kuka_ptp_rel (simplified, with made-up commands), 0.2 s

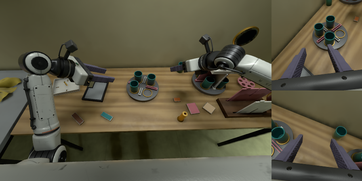R joints 54 60 -62 109 -130 56 35, 586 -255 146, 64 19 -75, 28 -96 0, 80. L joints 20 6 1 118 42 -100 149, 510 121 179, 46 -57 -68, -78 -62 0, 62. Torso joints 383. Base. Camera 143 -2 562, 58 -2 -81, -3 -100 0

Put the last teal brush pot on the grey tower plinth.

R: PTP_REL {A1 0.65, A2 -4.49, A3 0.04, A4 -3.79, A5 -4.74, A6 5.49, A7 7.05}
L: PTP_REL {A1 0.61, A2 0.49, A3 0.87, A4 -0.01, A5 0.85, A6 -0.87, A7 -0.03}
